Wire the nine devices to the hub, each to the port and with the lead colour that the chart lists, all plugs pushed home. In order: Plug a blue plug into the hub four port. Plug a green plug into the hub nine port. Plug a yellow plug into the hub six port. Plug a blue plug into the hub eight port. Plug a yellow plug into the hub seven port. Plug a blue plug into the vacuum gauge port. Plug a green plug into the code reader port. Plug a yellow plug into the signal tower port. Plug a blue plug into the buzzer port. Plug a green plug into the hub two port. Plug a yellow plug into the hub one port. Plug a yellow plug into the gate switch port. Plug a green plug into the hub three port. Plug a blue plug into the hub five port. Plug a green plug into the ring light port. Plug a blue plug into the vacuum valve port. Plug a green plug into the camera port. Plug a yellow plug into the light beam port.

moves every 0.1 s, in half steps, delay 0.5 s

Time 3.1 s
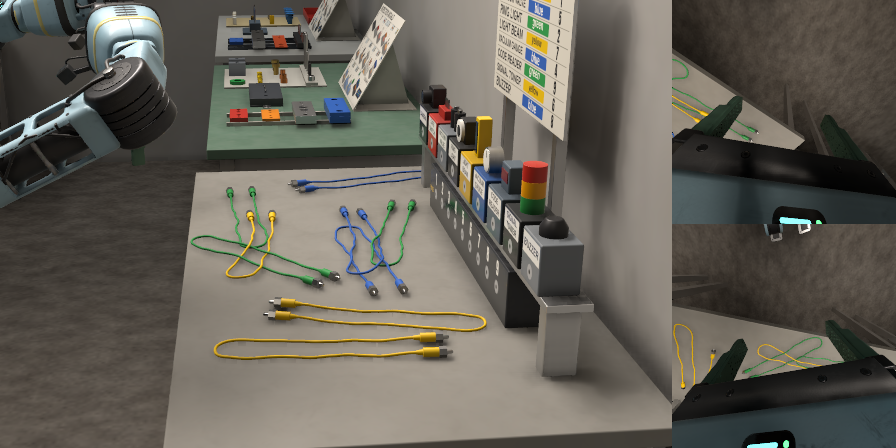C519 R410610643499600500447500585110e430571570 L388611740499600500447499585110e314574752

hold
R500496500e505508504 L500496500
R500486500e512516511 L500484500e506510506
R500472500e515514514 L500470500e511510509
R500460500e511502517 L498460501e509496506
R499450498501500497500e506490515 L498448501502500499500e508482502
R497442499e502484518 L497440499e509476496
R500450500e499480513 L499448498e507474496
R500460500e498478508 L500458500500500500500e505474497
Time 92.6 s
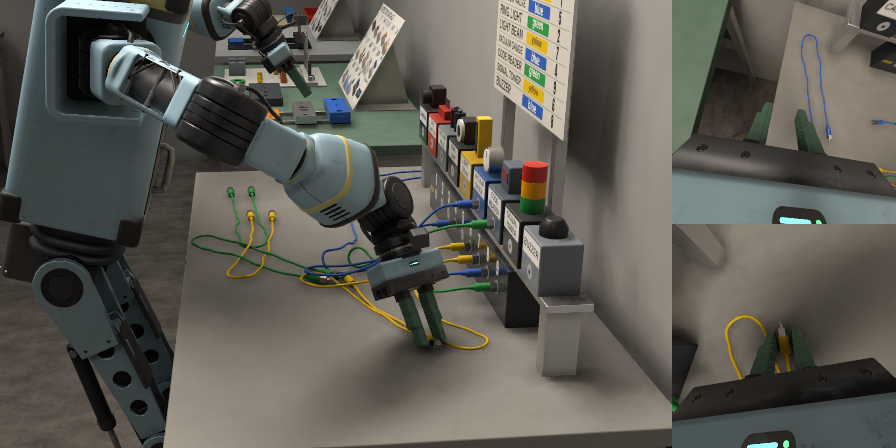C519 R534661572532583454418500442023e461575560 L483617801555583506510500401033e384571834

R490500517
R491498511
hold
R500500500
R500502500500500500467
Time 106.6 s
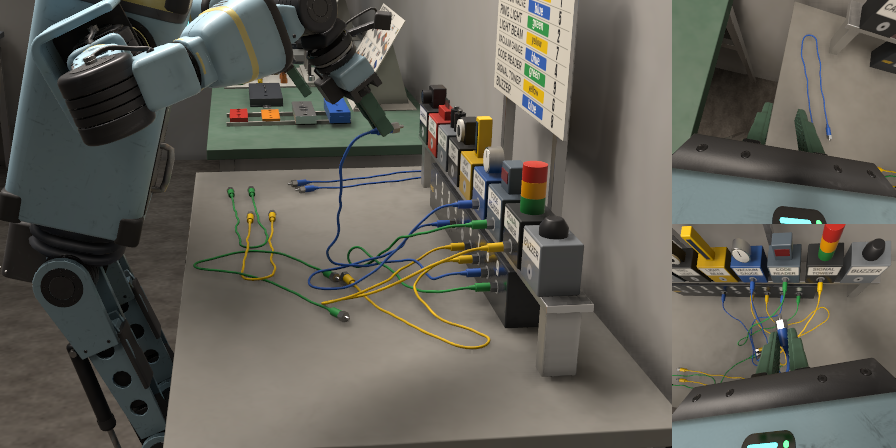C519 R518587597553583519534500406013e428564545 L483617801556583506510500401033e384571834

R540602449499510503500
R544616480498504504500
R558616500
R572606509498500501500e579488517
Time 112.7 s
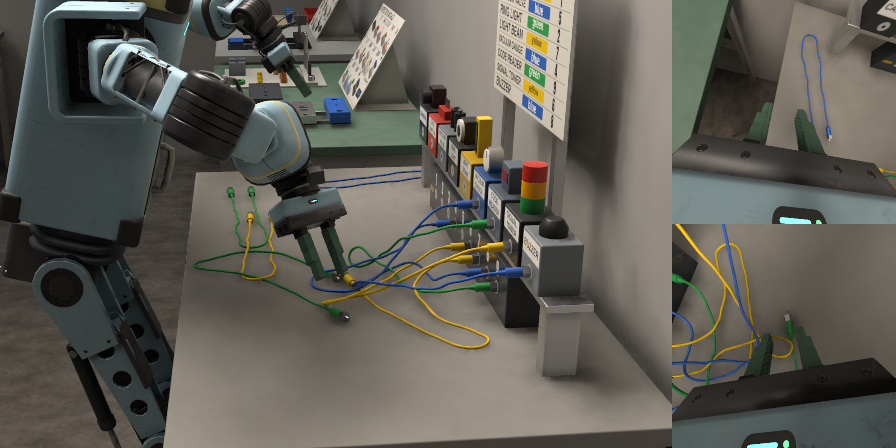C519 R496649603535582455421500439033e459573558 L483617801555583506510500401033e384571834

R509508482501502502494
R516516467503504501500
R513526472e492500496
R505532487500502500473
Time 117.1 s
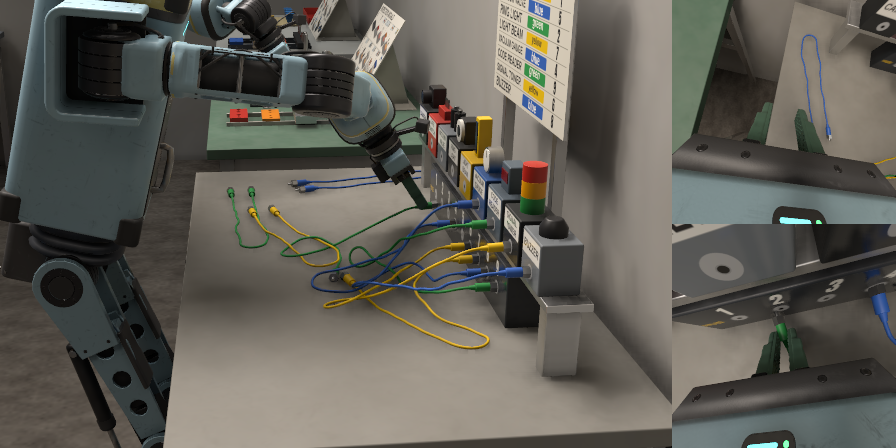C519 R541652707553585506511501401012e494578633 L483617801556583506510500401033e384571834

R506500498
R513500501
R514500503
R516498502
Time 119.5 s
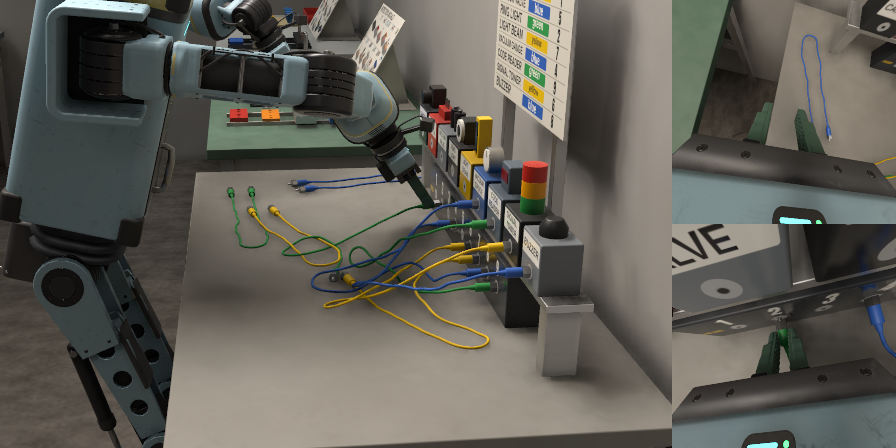C519 R544652706554584506511500401013e494578633 L483617801556583506510500401033e384571834

hold
R498498497499502503500
R502496499499502506500
R504496499
R510496500
R514498500
R519498499
R523498499
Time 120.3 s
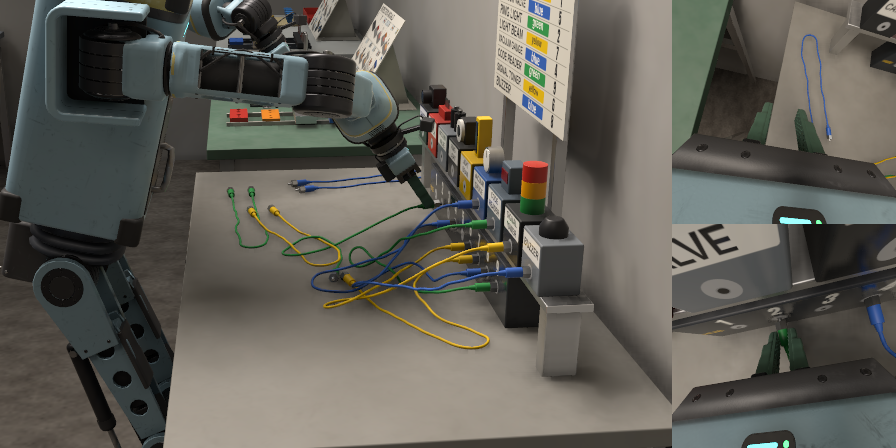C519 R544651706554584506511500401013e494578633 L483617801555583506510500401033e384571834

R526498499
R526498499
R528498498
R530498499
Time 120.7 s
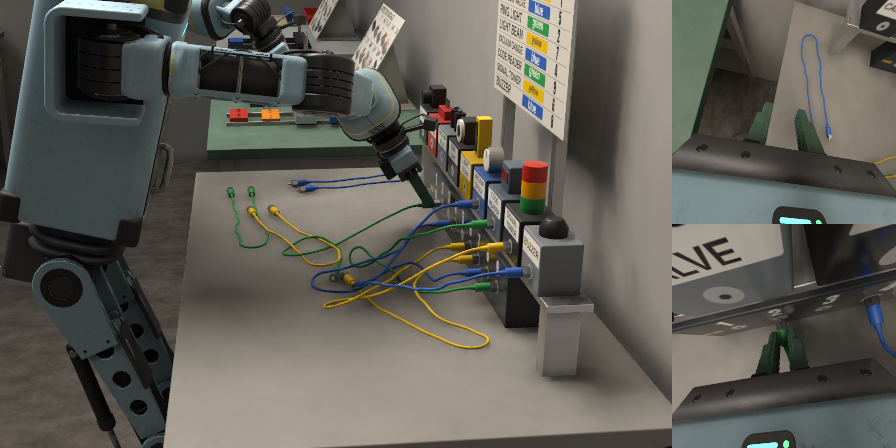C519 R544651706551586505510500401013e494578634 L483617801556583506510500401033e384571834

R532500498
R533500499
R504502499501500497500
R503502498
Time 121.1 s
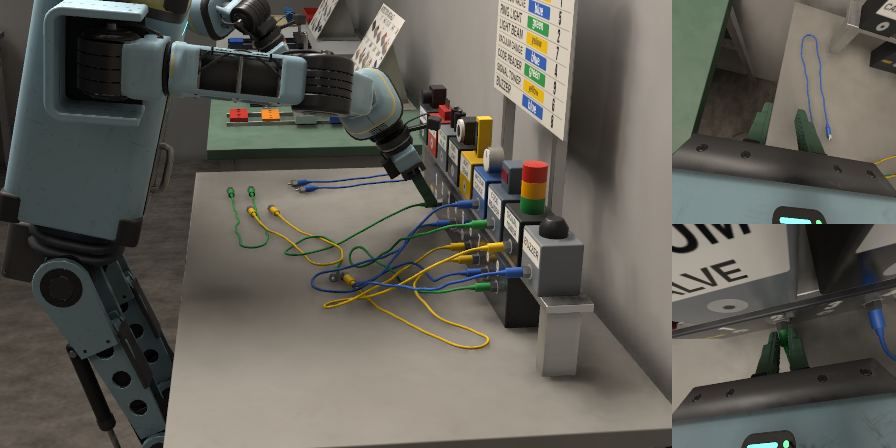C519 R545651707550586505510500401013e494578635 L482617801556583506510500401033e384571834

hold
hold
hold
hold
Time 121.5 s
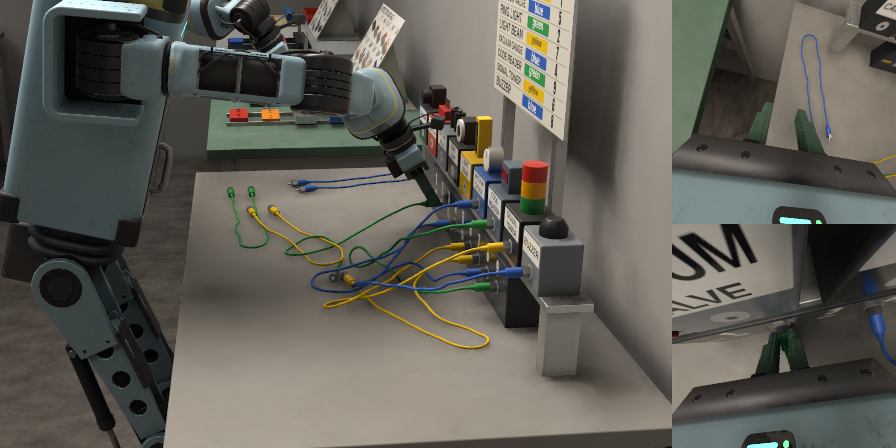C519 R547651707550587505510500401013e494578636 L482617801556583506510500401033e384571834

R502500496501502494500
R499500496
hold
R498500497
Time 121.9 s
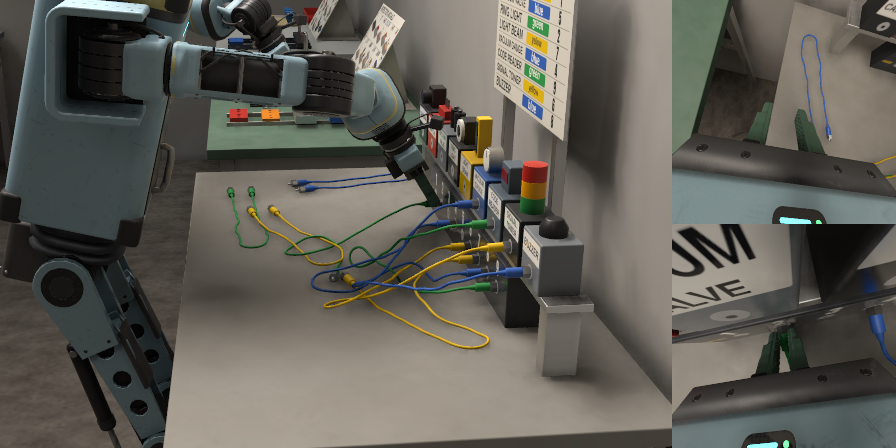C519 R547651707551586505511500401013e494578635 L483617801556583506510500401033e384571834

hold
hold
hold
R500500500500500500500
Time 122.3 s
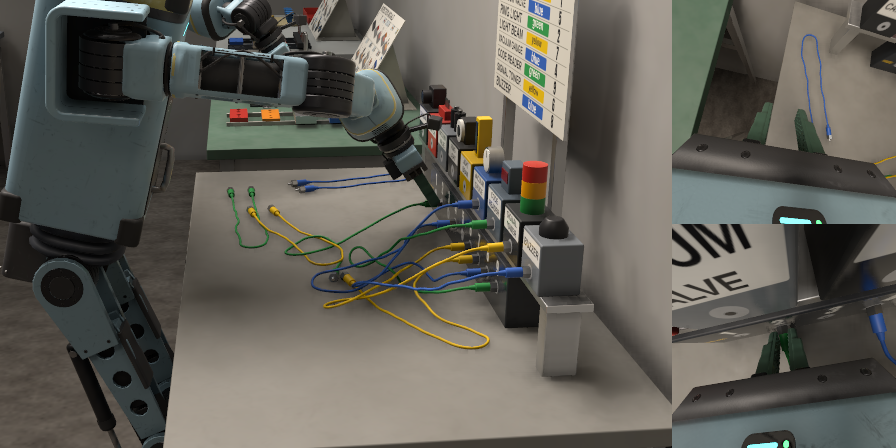C519 R547651707553585506510500401013e494578634 L483617801555583506510500401033e384571834

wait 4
R499500498500500500513
hold
hold
hold
R492488498498500501507 L500502493500510500500
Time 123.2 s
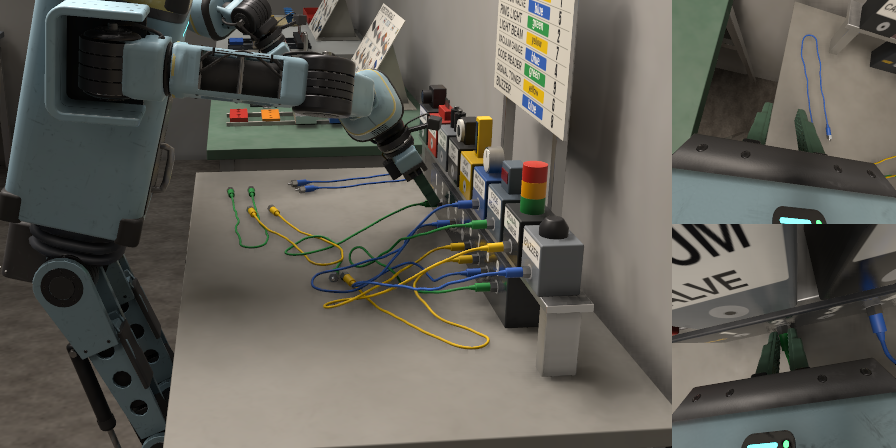C519 R547651707553585506510500401013e494578634 L483617801556583506510500401033e384571834

R476468497 L497506481500526500500
R458452495 L494508466500548500500
R439448493 L492512450500568500500
R434460482 L494516441500580500500
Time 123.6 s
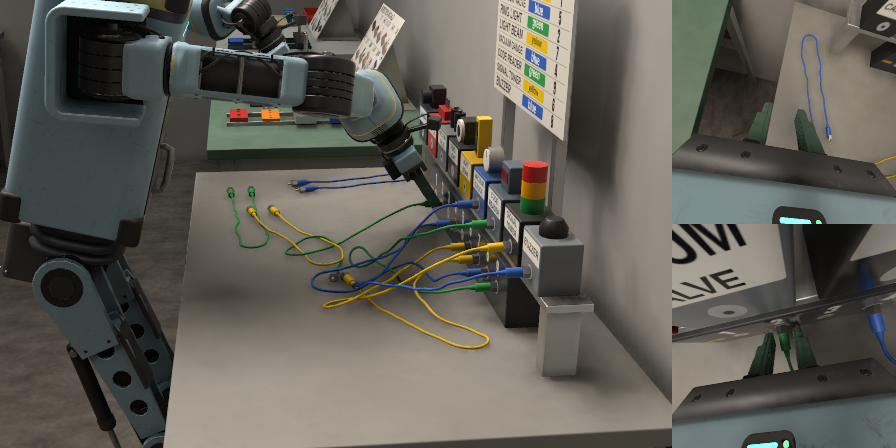C519 R546651707553585506510500401026e494578634 L483617801556583506510500401033e384571834

R441476463 L493518437500588500500
R450486430e498478429 L492516435500590500500
R457484397e489474399 L491516436502588499500
R462482376e479476379 L490516435502588499500
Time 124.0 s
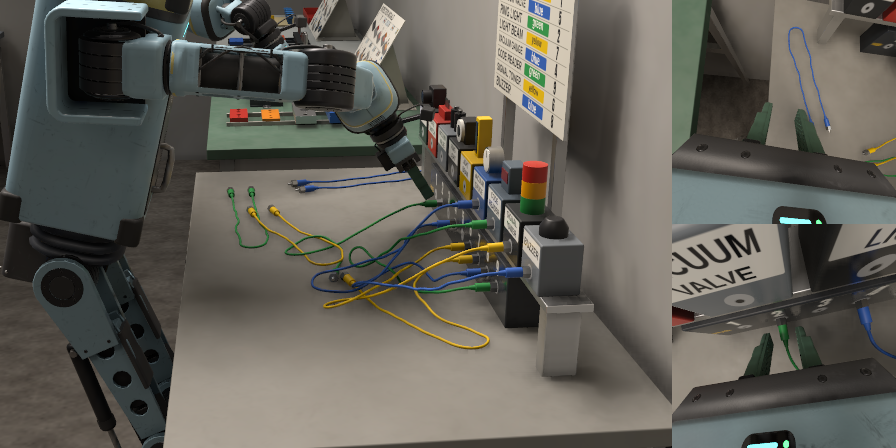C519 R541645706553585505510500401033e495574631 L482618797555583494490500400033e383570834

R467480370e466478371 L488516436500590500500
R468482367500500500500e453480370 L489518437500590500500
R469478369e439480370 L490518439500588500500
R468480367e422484371 L489518437500588500500e617490484
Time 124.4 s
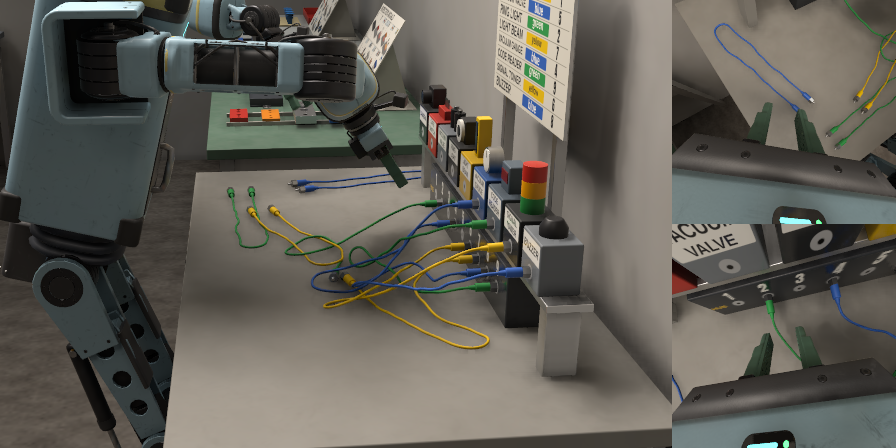C519 R528638697553585505510500401033e495569620 L480622783541583463433499426033e388569835

R469480369e407490377 L489518437500588500500
R468480367e389496379 L490516439500588500500
R469478369499502498500e374504389 L488518440500588500500
R467482370e359512400 L490518439500588500500
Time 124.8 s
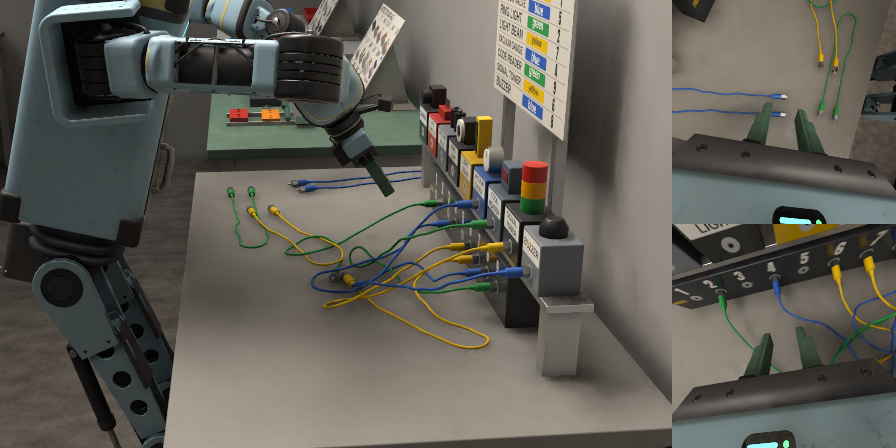C519 R521634670553584505510500401033e488564592 L478626769509583445401500483033e406568836

R469478369 L490516439499588498500
R468482367 L488520440500588500500
R469478369500500500500 L491516441502588499500
R467480370 L491518441502588499500e590506398
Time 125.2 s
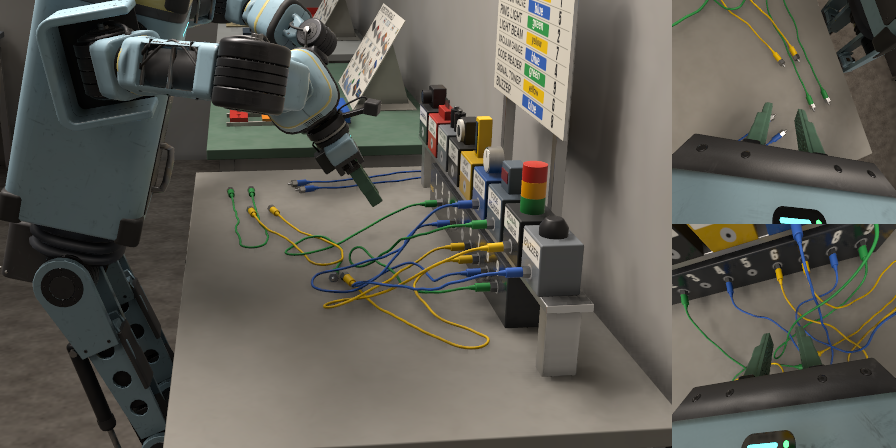C519 R514629641554584506511500401033e467561565 L476629756473583451412500548033e432567830

R467480370 L492518442499586498500e580504393
R469480376 L492518442500586500500e569506388
R473484385e407534512 L491520441500586500500e558510383
R479484408e434524513 L493520440499588498500e547508384
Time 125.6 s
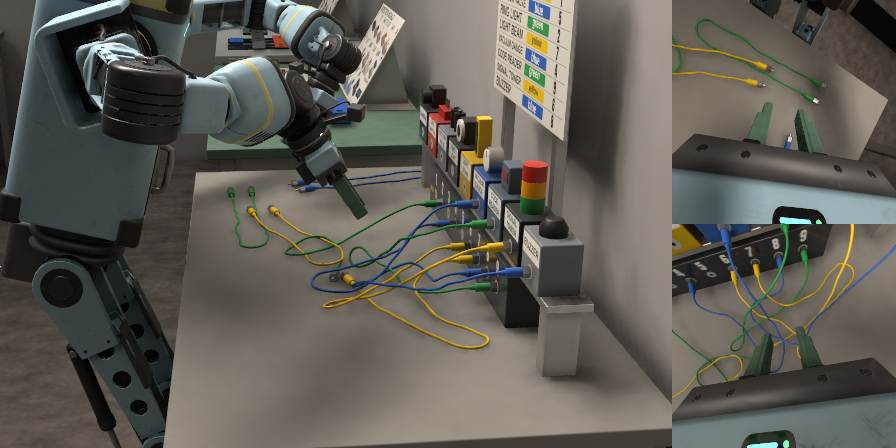C519 R508624612554584505510500400033e434567546 L474633743448583478462500592033e457568814

R484490434e459514511 L492524442499588498500e535512384
R489494459 L491538451500578500500e524518397
R498496482499500498500 L491556462500564500500
R501500497 L492566481500544500500
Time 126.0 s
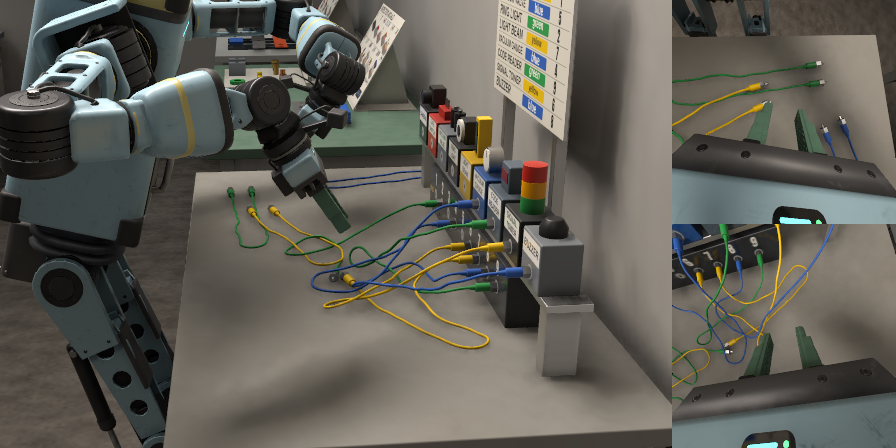C519 R501619584555584506510500400033e403576544 L472637730446583516527500596033e475570791

L496556498499520498500
L496538505
L498518504
L500504500
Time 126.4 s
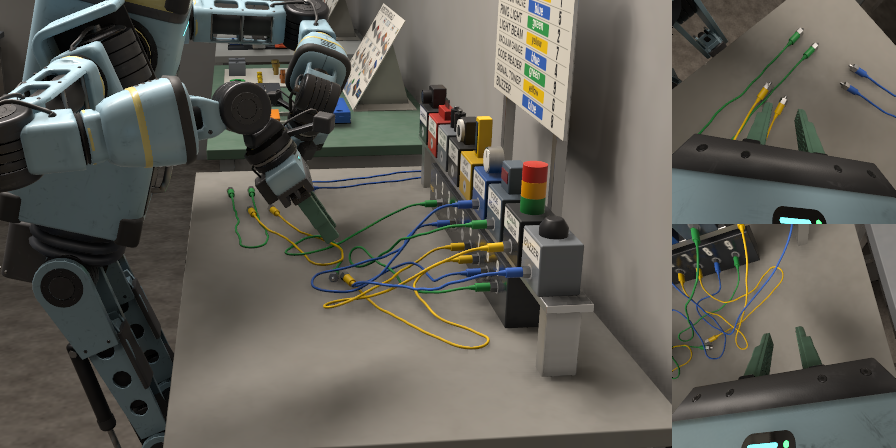C519 R498617569555583506510500401033e393579546 L470642719463583542576500565033e483573766

hold
hold
L497502514
L496506527
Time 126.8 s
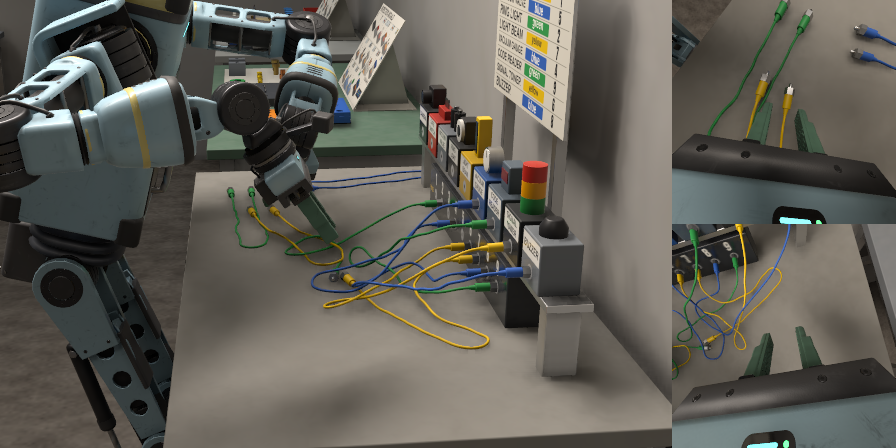C519 R498617568555583505510499401033e392580547 L469655716476583551591500542033e483580759

L498510526500502500500
L500514517
L498510508
hold
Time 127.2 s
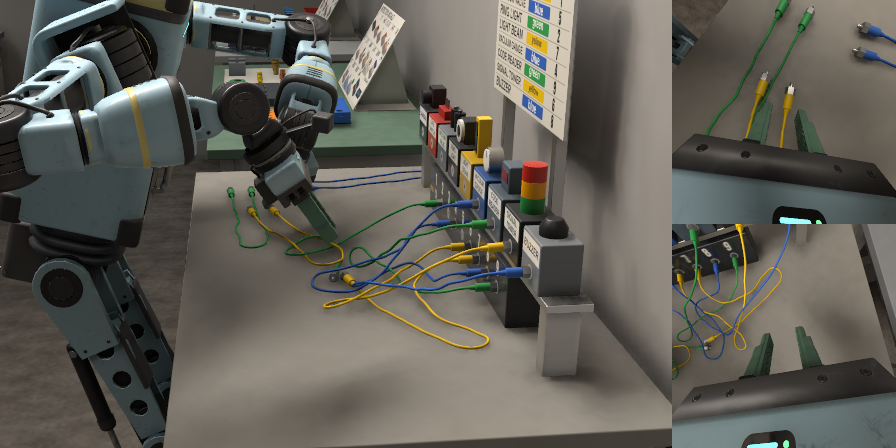C519 R498617568555583505510499401033e392580546 L469656716476583551590500543033e483580759

L500500500
hold
L500502500
L500506500
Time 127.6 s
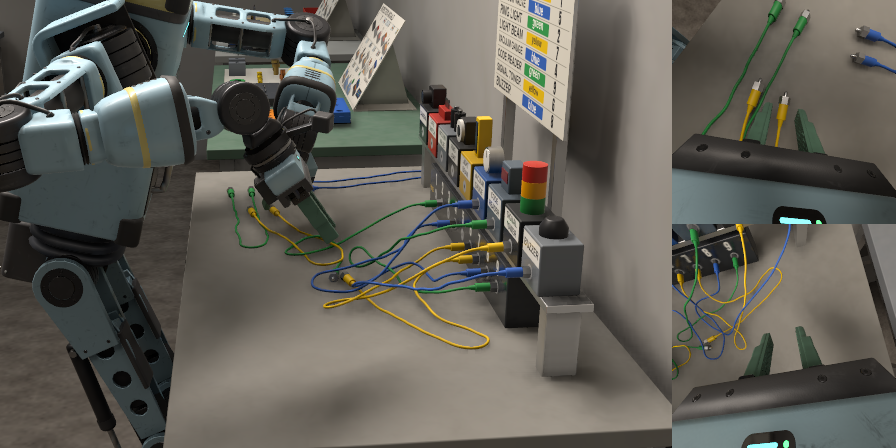C519 R498617568555583505510499401033e392580547 L468658721476583551591500542033e483580763

L500510500
L500510500
L500510500
L500512500
L500512500
L500512500
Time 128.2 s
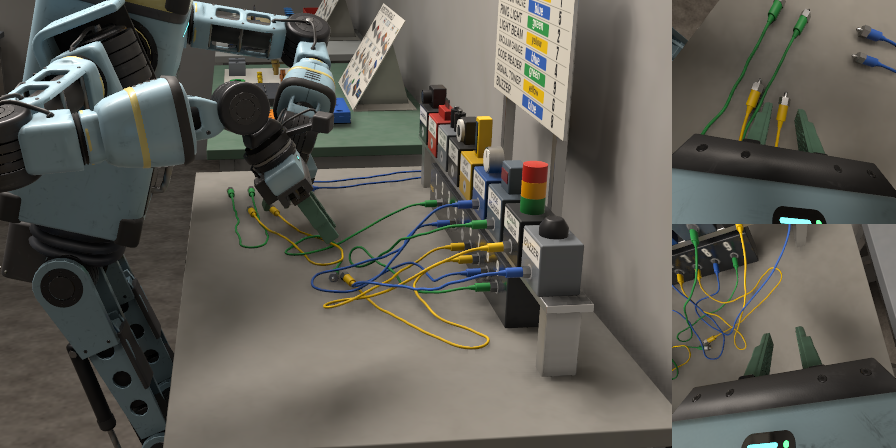C519 R498617568555583505510499401033e392580546 L468659721476583551591500542033e483581763

L500512500
L500500500
hold
hold
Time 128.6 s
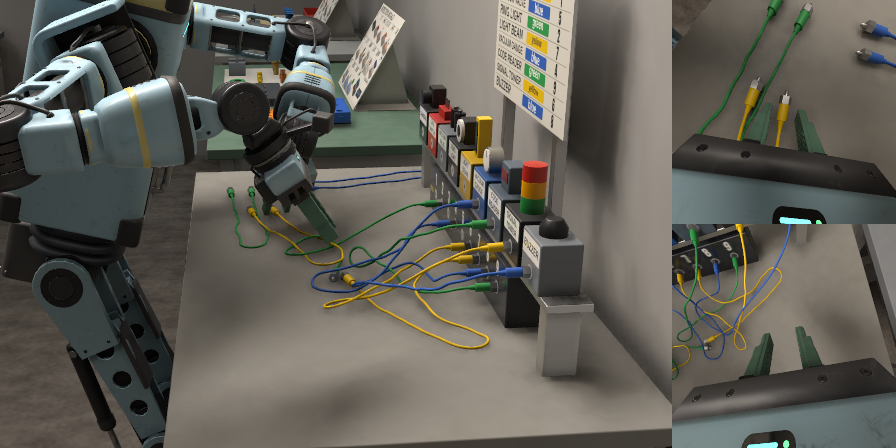C519 R498617568555583505510499401033e392580546 L468661721476583551591500542033e483582763

hold
hold
hold
L500500500500500500467
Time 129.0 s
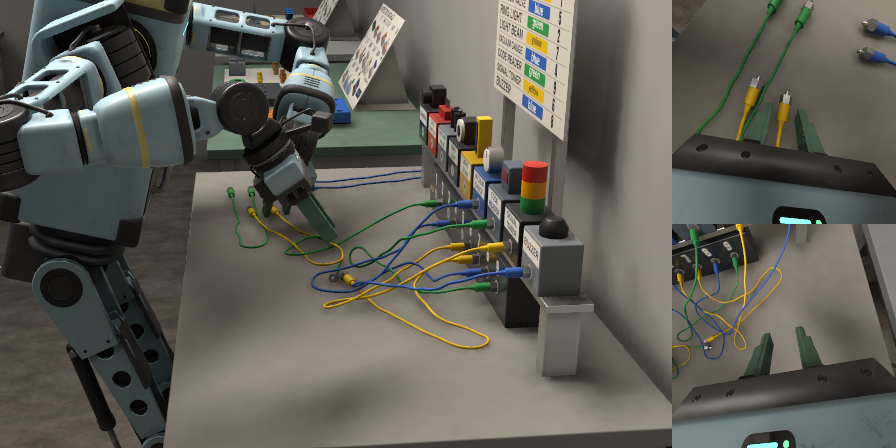C519 R497617568555583505510499401033e392580546 L468662721477583551591500542033e483583762

hold
hold
hold
hold
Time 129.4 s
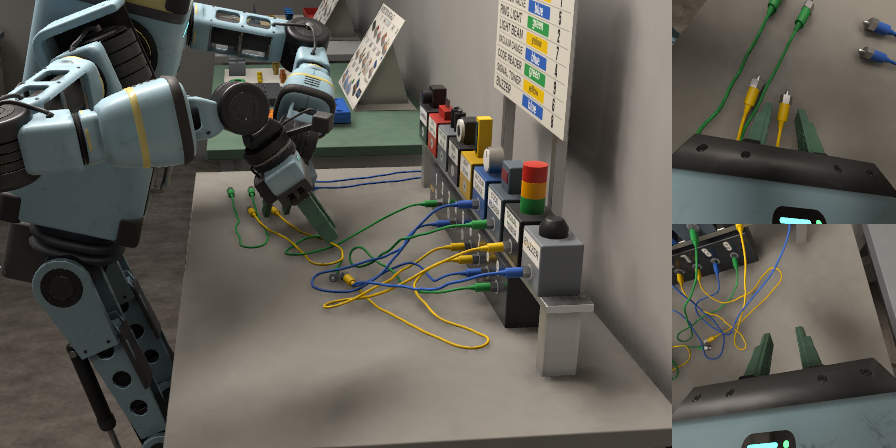C519 R498617568555583505510499401033e392580546 L468662721477583551591500542033e483583763

hold
hold
hold
hold
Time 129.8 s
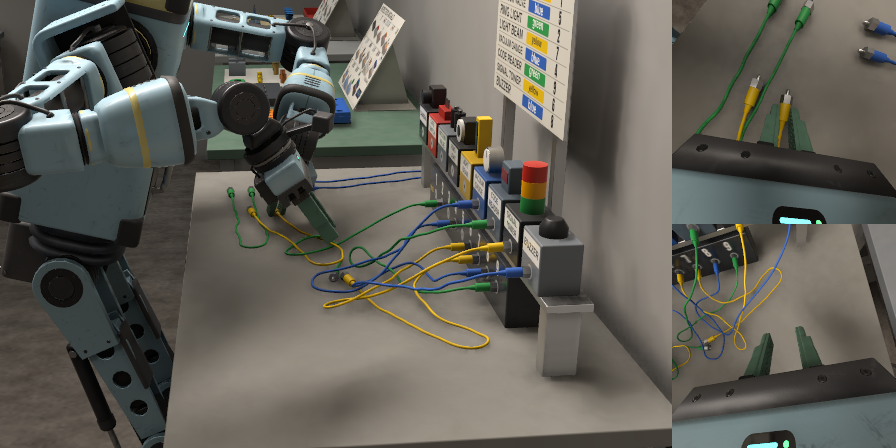C519 R498617568555583505510499401033e392580546 L468662721477583551591500542013e483583763

hold
L500474500
L500446500500496500500
L507422500499484498500
L513412501500466500500
L519428499499444503500
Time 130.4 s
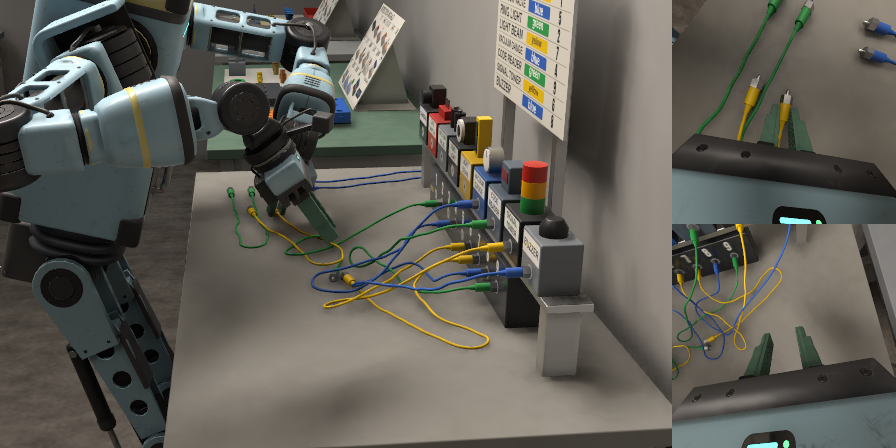C519 R498617568555583505510499401033e392580546 L468662721477583551591500542013e483583763

L523456499499426503500
L528480498501416502500e488496549
L530494499500416500500e484500552
L529498497500416500500e481504554
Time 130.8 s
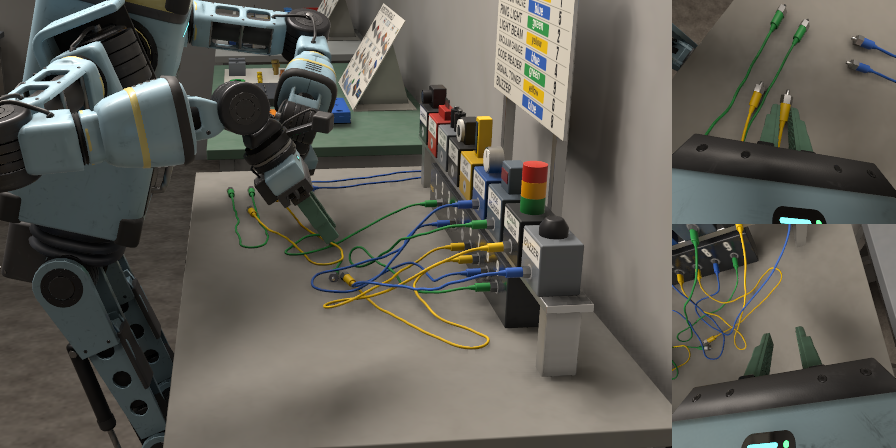C519 R498617568555583505510499401033e392580546 L469651721475583549589500547013e483577766

L529498497500416500500e477506559
L529498497500416500500e474506558
L529500497500416500500e471504561
L532498498500416500500e467502561
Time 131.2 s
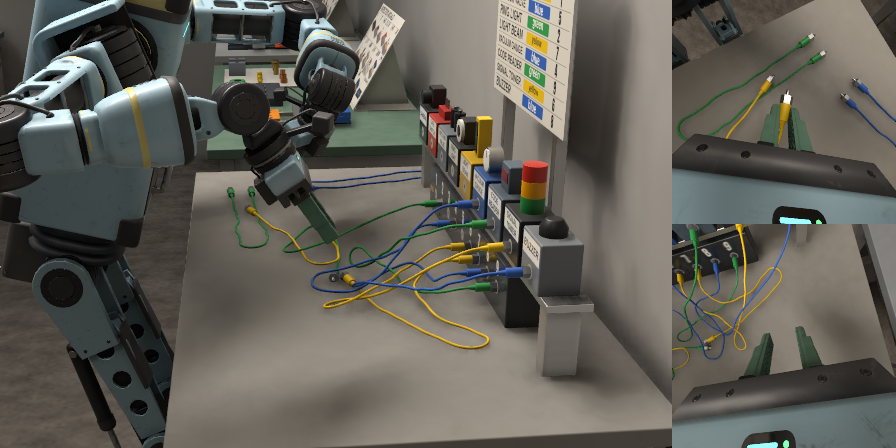C519 R498617568555583505510499401033e392580546 L474640720453583530554500584013e481573776

L532498498500418500500e464500561
L529498497499418498500e462496557
L529500497500416500500e460494556
L532498498500416500500e462492550
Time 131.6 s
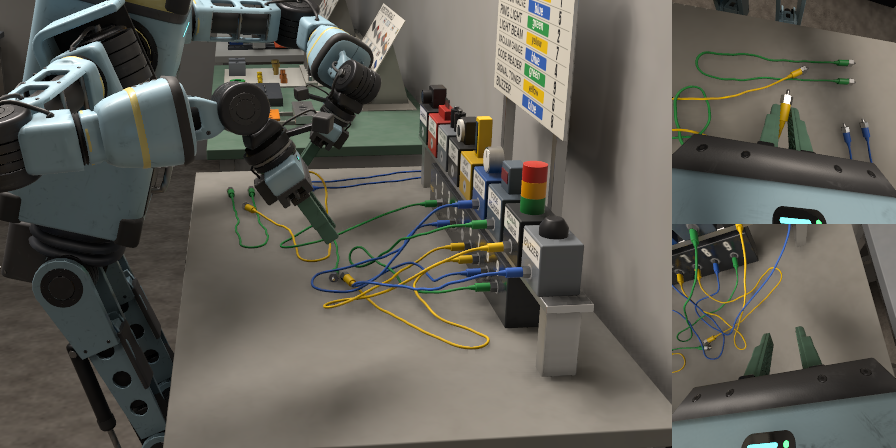C519 R498617568555583505510500401033e392580547 L480640720445583496493500600013e476574788

L533498499500416500500e464488544
L533498499500416500500e469480536
L530498499500418500500e478468525
L528498498500428500500e489464512
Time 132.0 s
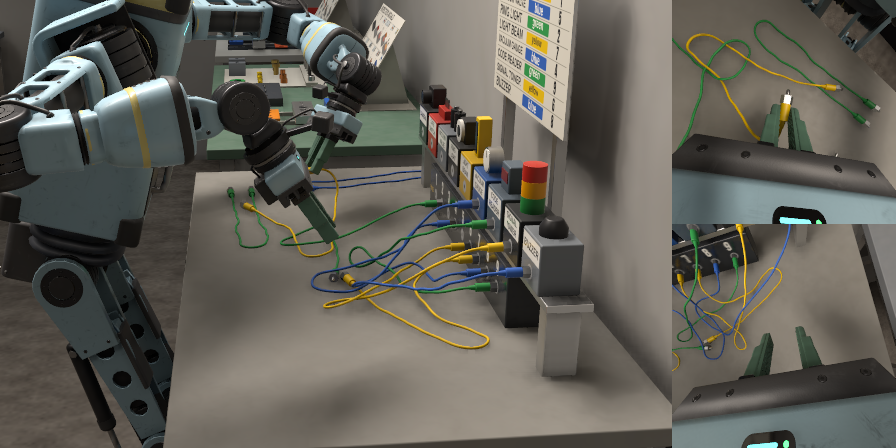C519 R498617568555583505510500401033e392580547 L487640719458584464435500576013e469574801

L523498499500436500500
L522498500500440500500e495494503
L522498500501440502500e494528506
L524500500501440502500e496544505
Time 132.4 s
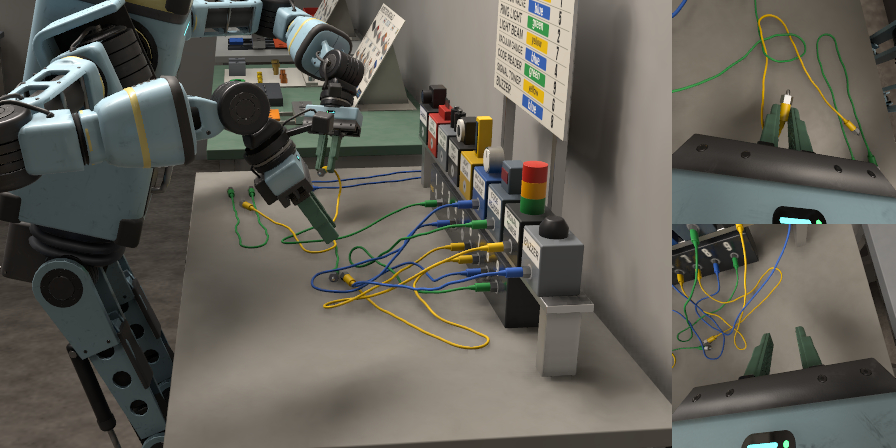C519 R498617568555583505510499401033e392580547 L494640719488584447402500522013e461571810

L526502502500436500500
L528498503500430500500
L528498503500426500500
L530498501500422500500e534528458
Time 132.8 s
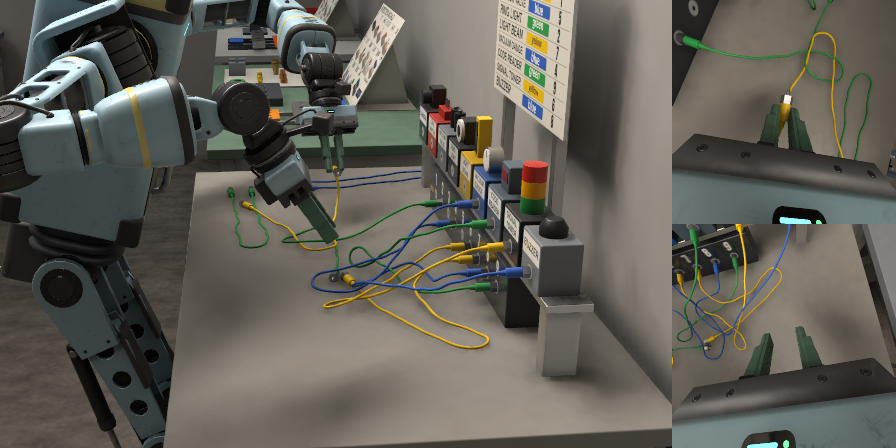C519 R498617568555583505510500401033e392580547 L500639718516584448404501472013e459566812

L532500500498418501500e544524444
L540502502498418501500e547522434
L550504502501422502500e546522428
L565506504501442502500e533514439
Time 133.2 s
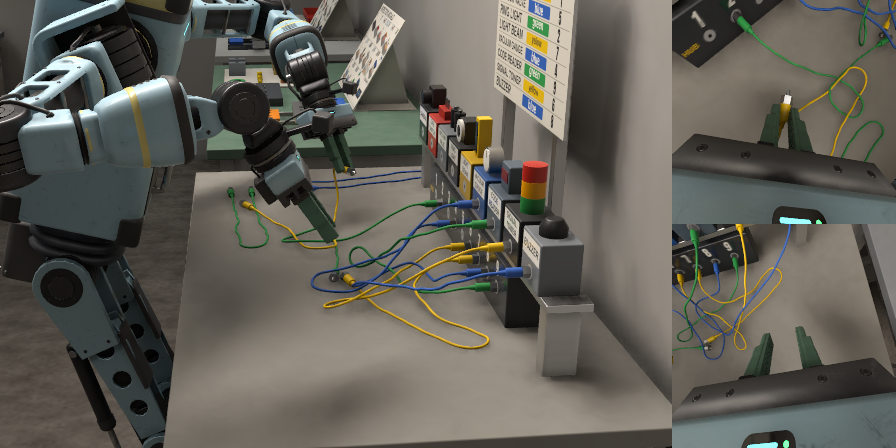C519 R498617568555583505510499401033e392580547 L505639719537584461428500431013e460574811

L575514507500464500500e523510455
L577534511500482500500e513516469
L568554507e508524476
L547554505
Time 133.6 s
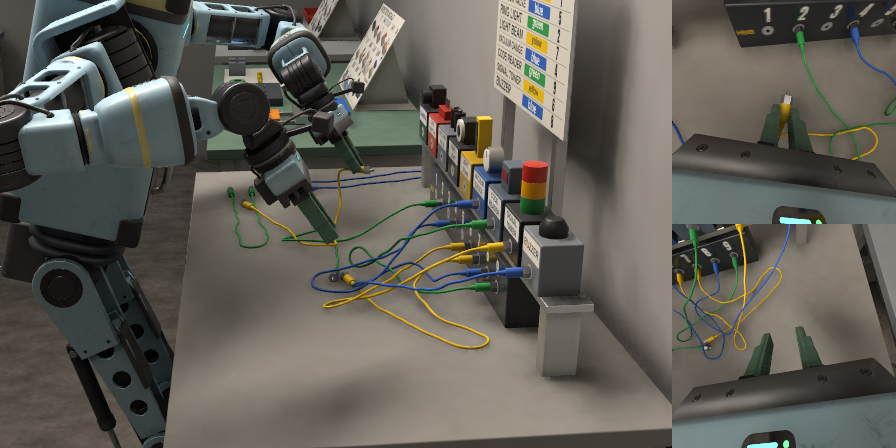C519 R498617568555583505510499401033e392580547 L512639719553584489480499402013e469580800

L523546501
L507528500
hold
hold
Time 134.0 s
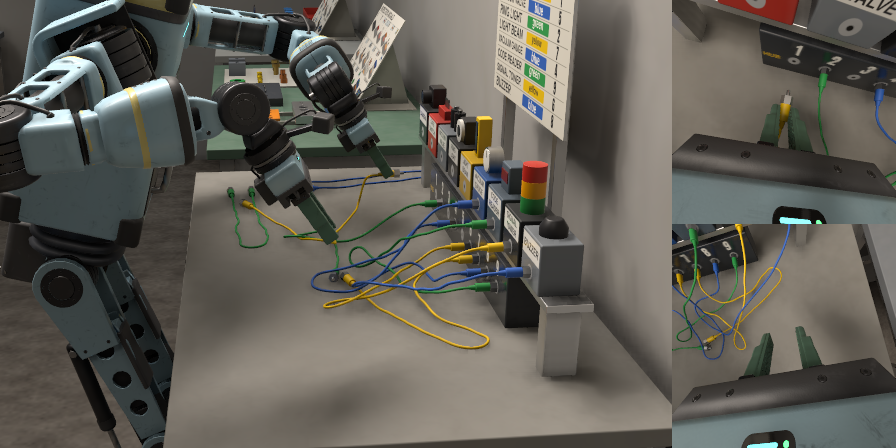C519 R498617568555583505510499401033e392580546 L528643720553585506511500401013e474583789

hold
L514500500
L528500498
L532500498
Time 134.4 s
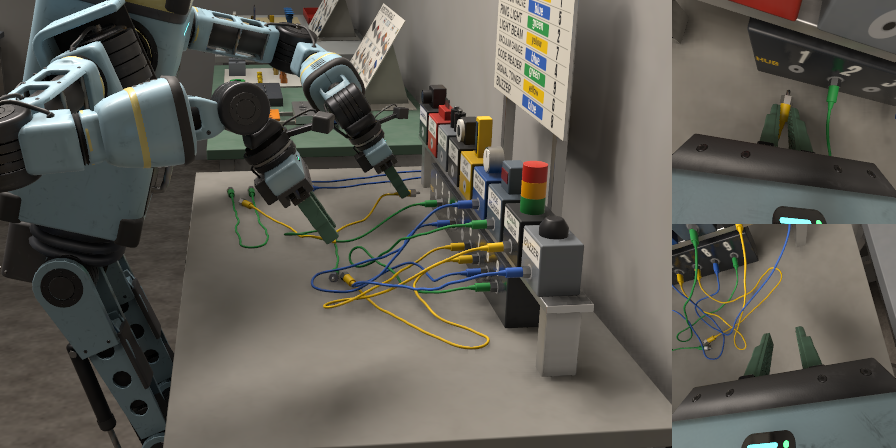C519 R498617568555583505510499401033e392580546 L534652721553584506511500401013e475588786

L530500499
L523500501499500498500
L516500502
L513500501
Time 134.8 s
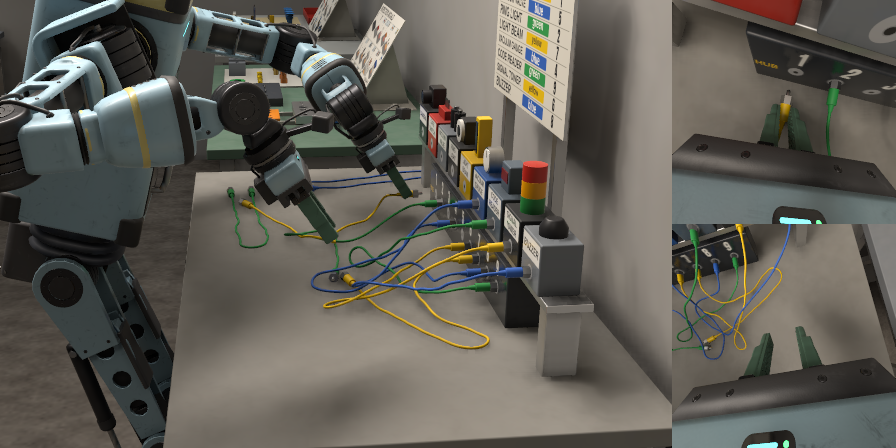C519 R498617568555583505510499401033e392580546 L536653721553584506511500401013e475588786

L514498503
L512498504
L511500502
hold
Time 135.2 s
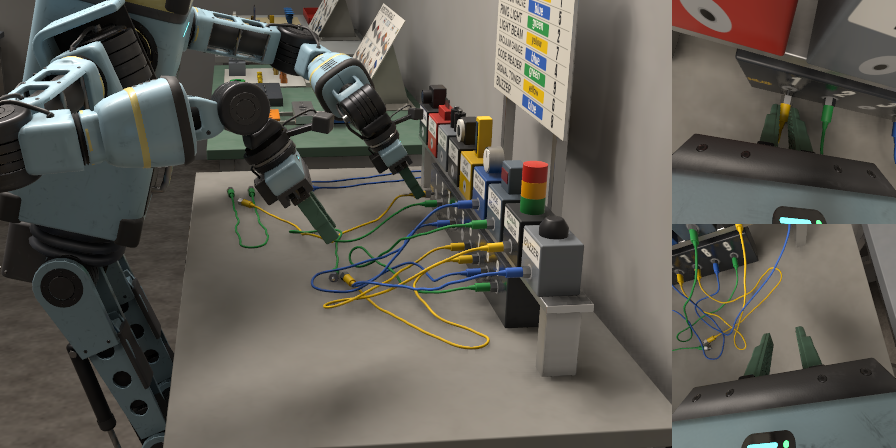C519 R498617568555583505510499401033e392580546 L542653721554584506511500401013e476588783

hold
L514500503
L519498504
L525498505
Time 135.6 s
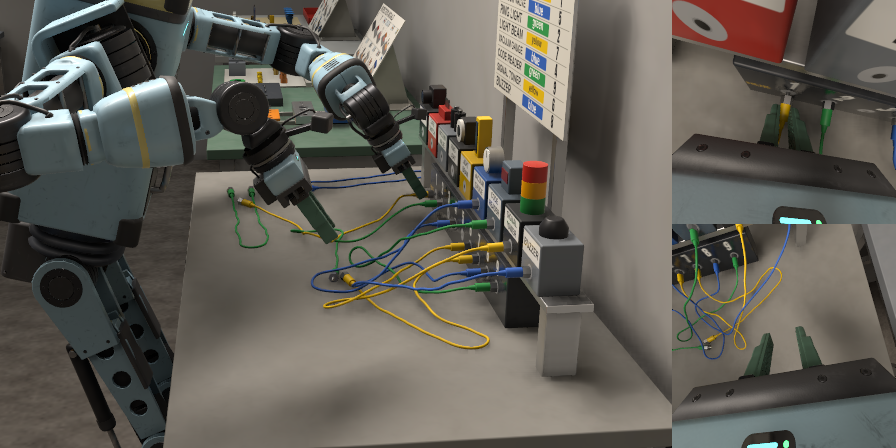C519 R497617568555583505510499401033e392580546 L543653721553585505511500401013e476588783

L528500505
hold
L518500505
L507500503
L497500502
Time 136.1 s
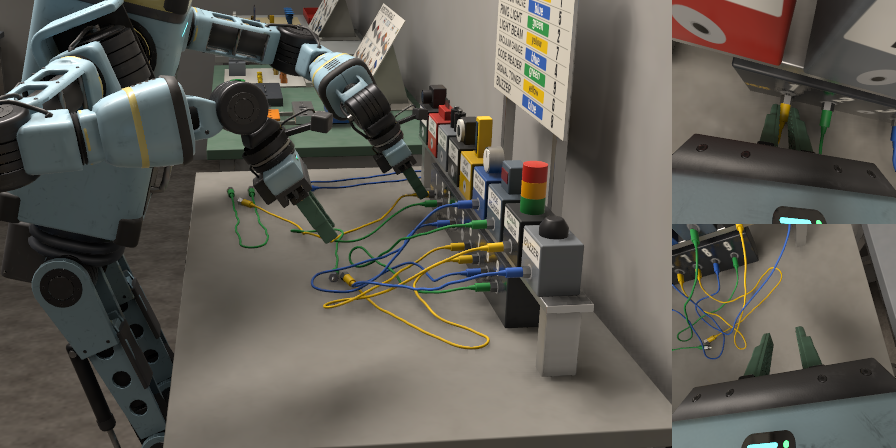C519 R497616568555583505510499401033e392580546 L544653721553585506511500401013e476588782

hold
L496498501
hold
hold
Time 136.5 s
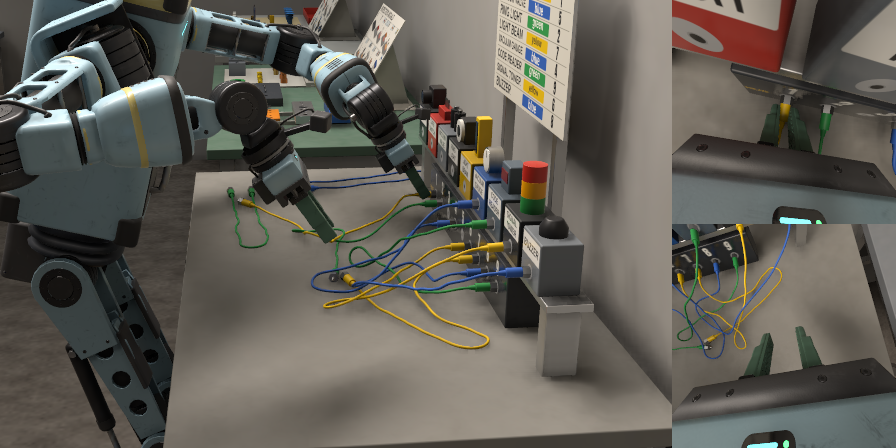C519 R497616568556583505510499401033e392580546 L545653721552585505510500401013e477588781

L500500500500500500500
hold
hold
L498500501
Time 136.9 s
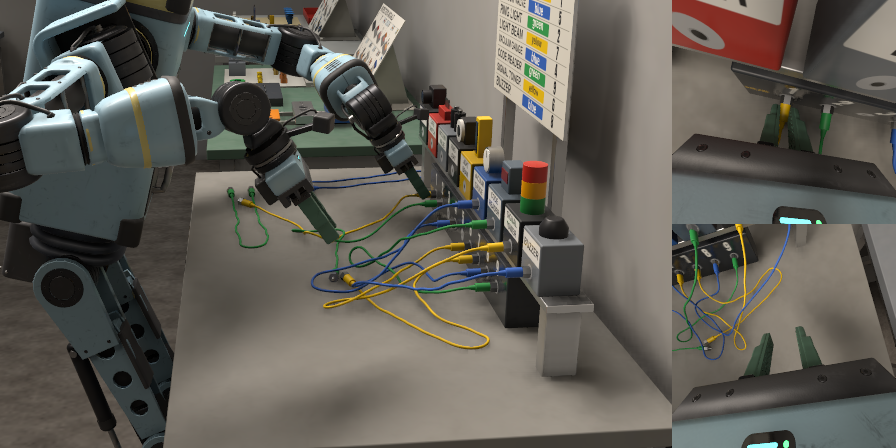C519 R498617568555583505510499401033e392580546 L545653721554584505510500401013e476588782

L498500501500500500513
hold
hold
hold
L499498498500500500507
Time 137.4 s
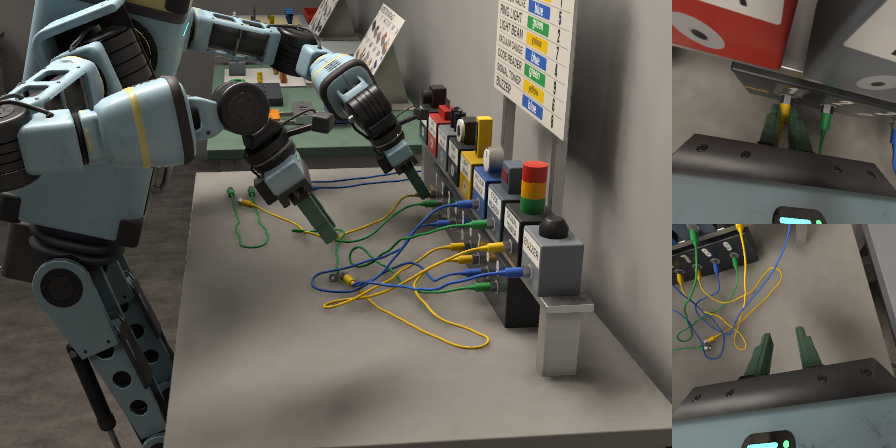C519 R498617568555583505510499401033e392580546 L545653721554584505510499401013e476588782

L487482499
L470460499
L452448496
L436450495
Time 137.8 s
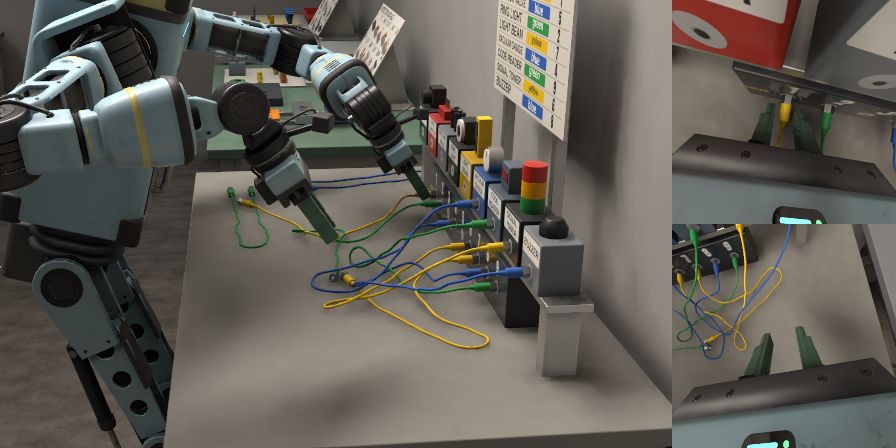C519 R498617568555583505510499401033e392580546 L544653721554584505510499401026e476588782

L432468496502512499500
L436486498502530499500
L440498500502552499500e470482559
L441502502500572500500
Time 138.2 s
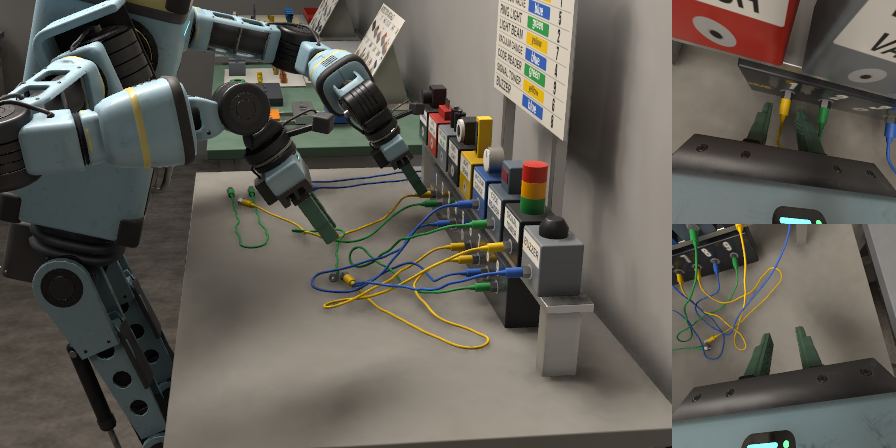C519 R498617568555583505510499401033e392580546 L541649721554584505510499401033e476587784

L442502503500584500500
L446502505500586500500
L452500504500582500500e463458549
L456500503500576500500e476450533
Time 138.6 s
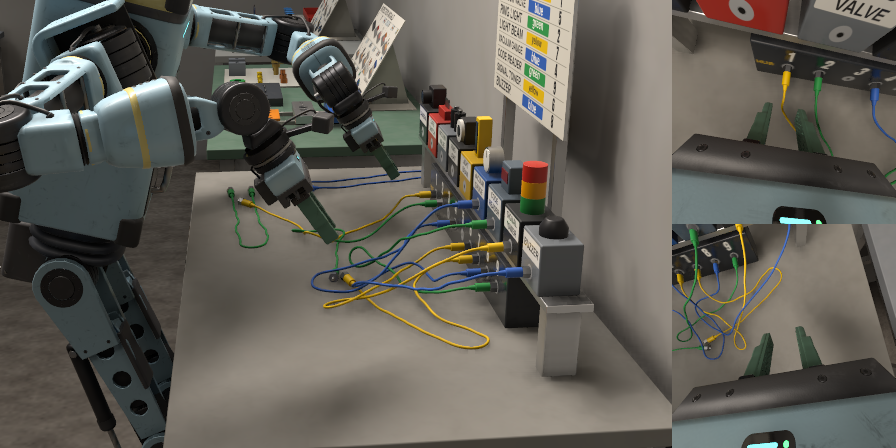C519 R498617568555583505510500401033e392580546 L527641720555584500500500400033e473584792

L461500503499570498500e481462522
L463502503500564500500
L463500503500562500500
L462500504500564500500
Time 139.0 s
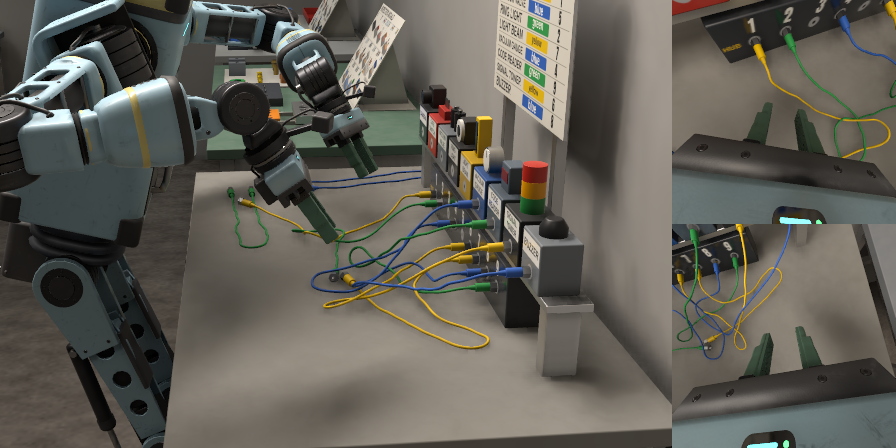C519 R498617568555583505510500401033e392580547 L514642720545584470445500417033e463579807

L462500504500566500500
L460502505500566500500e496532501
L455502504500574500500e504534495
L450502508500582500500e516520484
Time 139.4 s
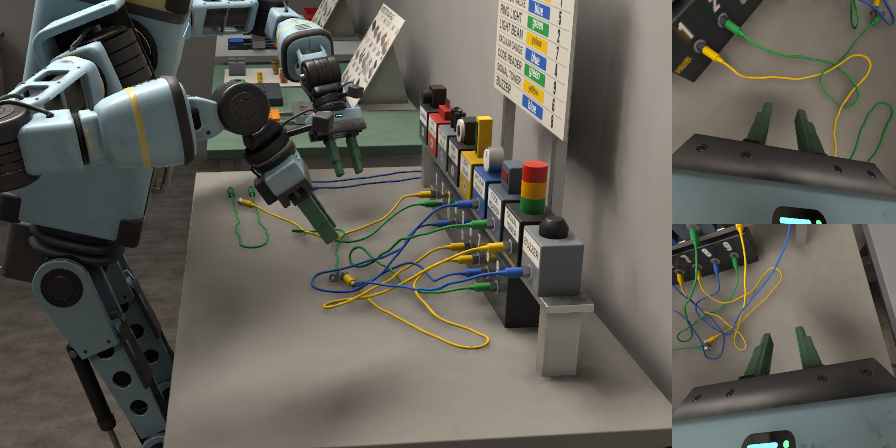C519 R498616568555583505510499401033e392580546 L505642721524584451410500456033e458571813

L447502507499586498500e524512474
L448500506497586499500e529506468
L447502507500586500500
L448502509500588500500
